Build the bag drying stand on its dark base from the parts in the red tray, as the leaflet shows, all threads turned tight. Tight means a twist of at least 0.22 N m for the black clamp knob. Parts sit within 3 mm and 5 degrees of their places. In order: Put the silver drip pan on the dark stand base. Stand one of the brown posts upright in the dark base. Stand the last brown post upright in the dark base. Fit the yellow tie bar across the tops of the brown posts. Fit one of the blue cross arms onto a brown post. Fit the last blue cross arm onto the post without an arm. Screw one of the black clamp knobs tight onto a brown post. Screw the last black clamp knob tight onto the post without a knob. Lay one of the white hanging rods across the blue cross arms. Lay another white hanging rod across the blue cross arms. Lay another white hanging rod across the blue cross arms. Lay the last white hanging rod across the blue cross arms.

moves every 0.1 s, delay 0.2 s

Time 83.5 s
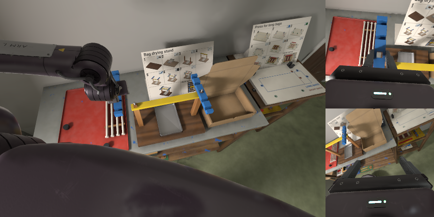C561 R644604260479564574596526505110e599535161 L455624340488582556598500521030e396541307 E517560

L534514488500499500500e570479539
L526517490e558487526
L514514494e533494512
L504506497e512498504
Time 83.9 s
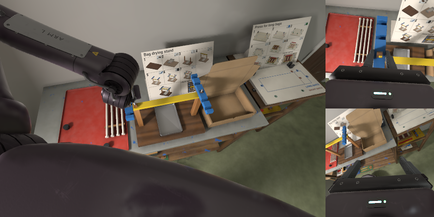C561 R644604260479564574596526505110e598535161 L467630336486581556598501522030e421533321 E517560

L498501498e502500501
Le500499500
hold
hold
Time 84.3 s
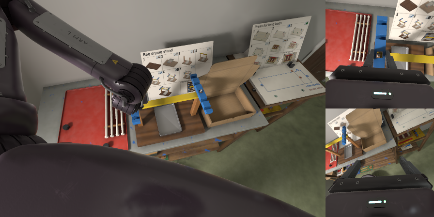C561 R644604259479564574596526505110e598535161 L468632335487582556598500522030e424532322 E517560

hold
hold
R498499499 L498501499
L497504499e502499501
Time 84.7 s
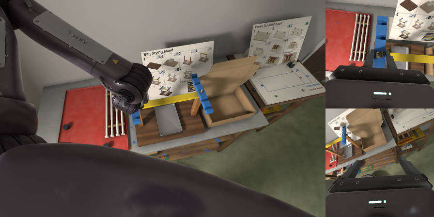C561 R644604260479564574596526505110e598535161 L469631335487582556598500522030e424532322 E517560

L498505500e504497501
L499505500e503500502
L499505499e501503502
L499505499499500500500e500503501
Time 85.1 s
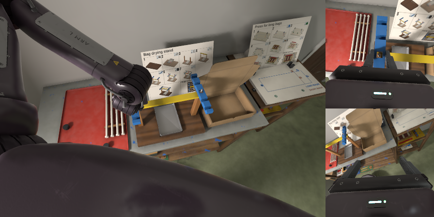C561 R644604260479564574596526505110e598535161 L469633335487582556598500522030e426532323 E517560

L499505500e499501500
L498505499
L498504499
L499504499
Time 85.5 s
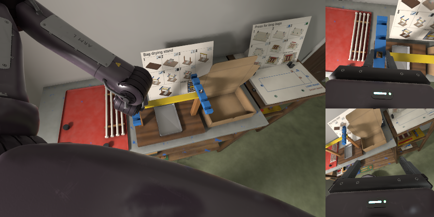C561 R644604259479564574596526505110e598535161 L468636335487582555598501522030e426533323 E517560

L499505499
L499505499
L499505499
L499505499
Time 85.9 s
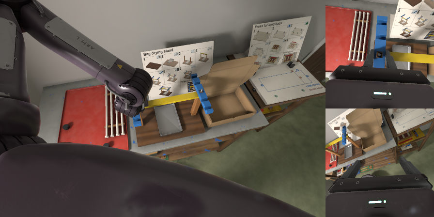C561 R644604259479564574596526505110e598535161 L468638335487582555598501522030e427535324 E517560

L499505499
L499505499
L499505499
L498505499
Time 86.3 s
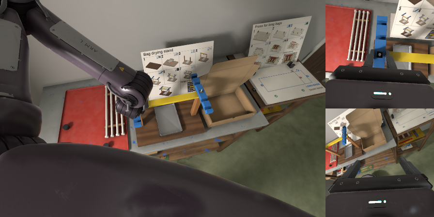C561 R644604259479564574596526505110e598535161 L469641335487582555598501522030e428536324 E517560

L498503499
L499501499
hold
hold
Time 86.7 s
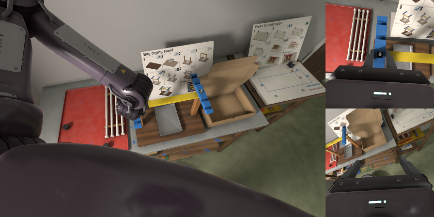C561 R644604259479564574596526505110e598535161 L468642335487582556598501522030e428537325 E517560

L499500500500500500521
hold
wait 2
L498500499
hold
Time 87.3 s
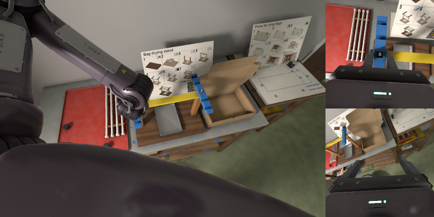C561 R644604260479564574596526505110e598535161 L469643336487582556598501522051e428537325 E517560

L499497498
L499487495
L497477491500499499500
L488468489498495495500
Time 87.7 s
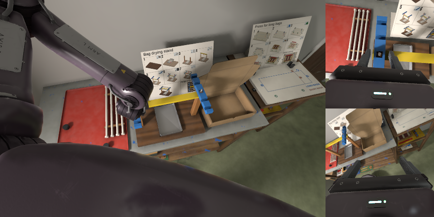C561 R644604259479564574596526505110e598535160 L468639334487582555598500522051e428536324 E517560

L478466489496491492500e451479475
L473479491495490493500e450485472
L473494493495491494500e456499473
L474499495496492494500
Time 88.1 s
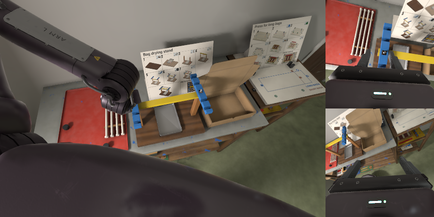C561 R644604260479564574596526505110e598535161 L461628330489586550594493533051e410529315 E517560

L476500495496492494500e452526465
L473508490495490494500e451541458
L467520482494487493500e452546445
L464530477493484491497
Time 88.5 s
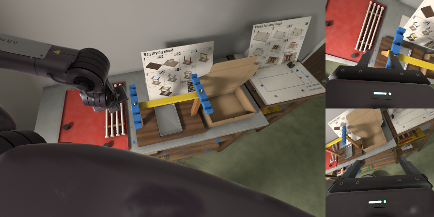C561 R644604260479564574596526505110e599535161 L450630327491590542588488546051e388540298 E517560

L467540473492482491500
L470547472491480491500e483516450
L474551474490479492500e492500471
L474557474489478492500e497493489
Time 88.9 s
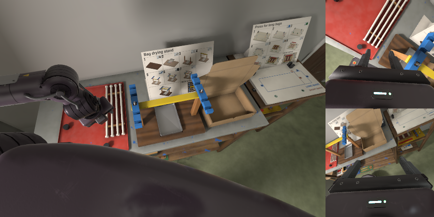C561 R644603260479564574596526505110e599535161 L437646317494595529571484569048e376554273 E517560

L479557478490479493500e501495510
L482560479489478493500
L486554484490480494500
L489546488491483496500
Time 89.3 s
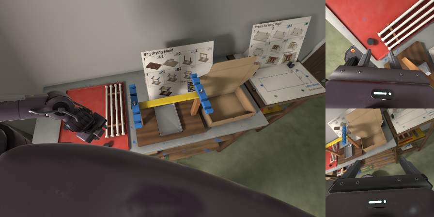C561 R644604260479564574596526505110e599535161 L427671307497599512543491590048e376553276 E517560

L493534491493488498500e511514521
L497522494496493499500
L499510496498496499500
hold
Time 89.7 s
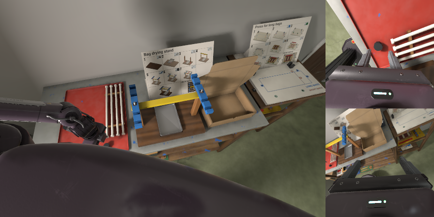C561 R644604260479564574596526505110e599535161 L424688303500600501524499597048e380559285 E517560

L499499499
hold
L499502499
L499512499500501501500
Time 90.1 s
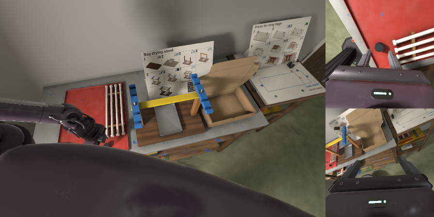C561 R644604260479564574596526505110e599535161 L424688304500600501523499597048e380559286 E517560

L499520498
L499521499
L499519499
L500516499
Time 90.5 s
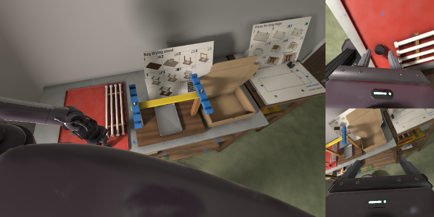C561 R644604260479564574596526505110e599535161 L424695303499600500524500597048e383563290 E517560

L500514498
L499508499
L499502499
hold
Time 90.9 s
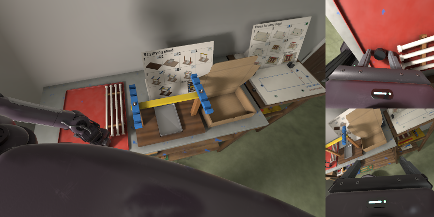C561 R644604260479564574596526505110e599535161 L424701303499600500524500597048e386567293 E517560

L499499499500500500460
L499499500500500500460
L500500500500500500460
L500500499500500500460
L499500499500500500469
hold
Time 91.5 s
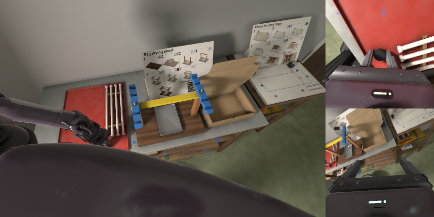C561 R644604260479564574596526505110e599535161 L424701303499600500524500597031e386567293 E517560

L499498499
L499491499
L500482500
L500476500
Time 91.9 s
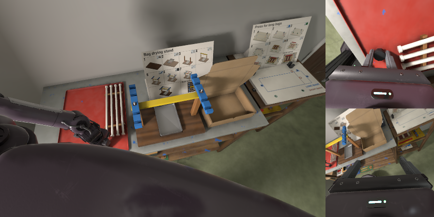C561 R644604260479564574596526505110e599535161 L424700303499600500524500597031e385566292 E517560

L500474499
L499479499
L499485500
hold
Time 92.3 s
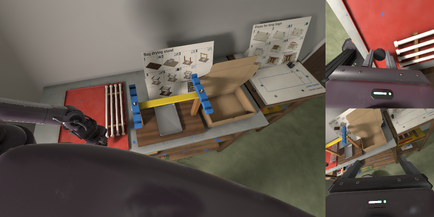C561 R644604260479564574596526505110e599535161 L424689304499600500524500597031e381560286 E517560

L500498499
hold
hold
L502489501500496500500
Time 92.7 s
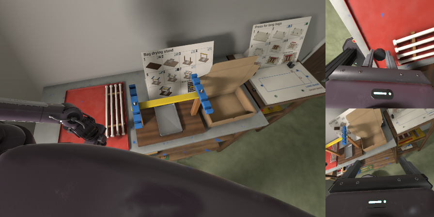C561 R644604260479564574596526505110e599535161 L424687303499600500524500597031e380559285 E517560

L507476504500491500500
L513464509500485500500
L517454511500480500500
L520448513500477500500
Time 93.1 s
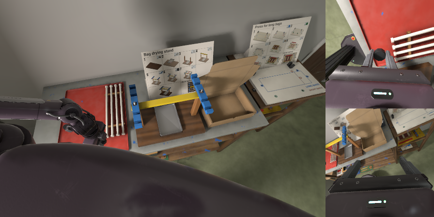C561 R644604260479564574596526505110e599535161 L428678306499600500510500599031e379556282 E517560

L522446514500476500500
L523445516499476500500
L524445516499476500500
L525447517500476500500
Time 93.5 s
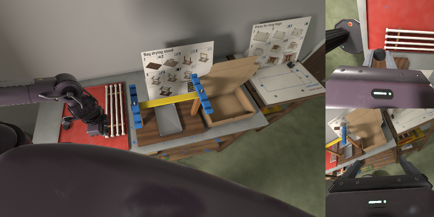C561 R644604260479564574596526505110e599535161 L437654313500600500475500597031e378553282 E517560

Re500501500 L524450516500477500500e512493524
L520461513500482500500e512489523
Re501498502 L515473510500487500500e511484519
L513479508499489499500e510481515
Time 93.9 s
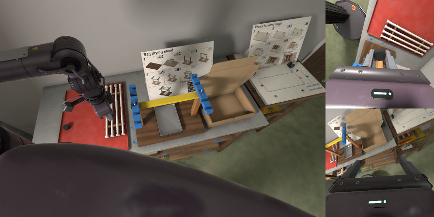C561 R644605260479564574596526505110e599535161 L448632320500600500443500582031e382551291 E517560

L512478509500490499500e510479513
L515476510500488500500e514478517
L526471517500483500500e525467525
L534474523500479500500e534461529
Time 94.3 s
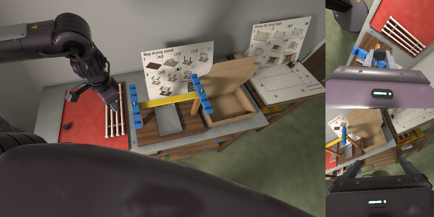C561 R644604260479564574596526505110e599535161 L454623324500600500431500572031e387542297 E517560

L532498522500478500500e534475527
L525521516500481499500
L513526509501486499500
L503520503501492499500
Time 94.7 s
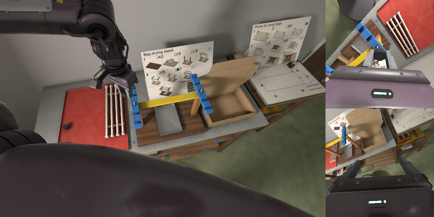C561 R644604260479564574596526505110e598535161 L467621333500600500412500547031e400531309 E517560

L498510499500497499500
hold
hold
hold
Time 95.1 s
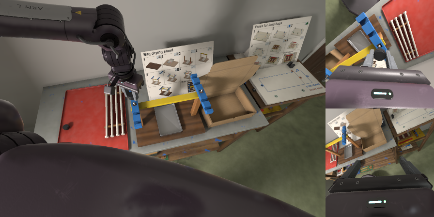C561 R644604259479564574596526505110e599534161 L469627334501600500409501540031e403533311 E517560

L500501500
L499503500
L498504499
L498505499
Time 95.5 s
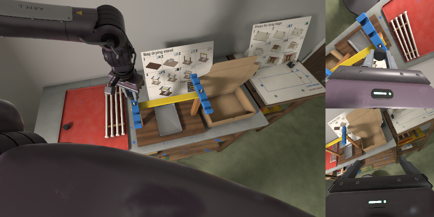C561 R644604259479564574596526505110e598534161 L469628334500600500409500541031e403533311 E517560

L499505499501499500500
L499505499
L499505499500500500500
L500505499
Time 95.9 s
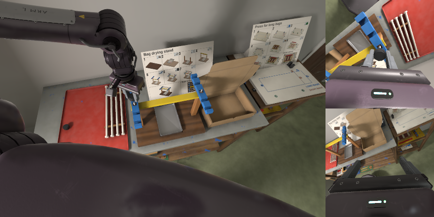C561 R644604259479564574596526505110e599534161 L469630334500600500408500540031e403534312 E517560

L500505499
L499505499
L498505499
L498505499
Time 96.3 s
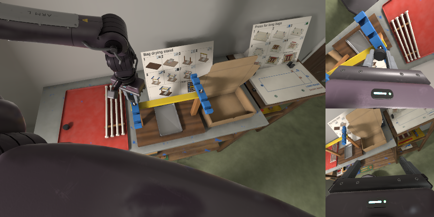C561 R644604259479564574596526505110e598534161 L469632334500600500408500540031e404535313 E517560

L499505500
L499505500
L499505499
L499505499
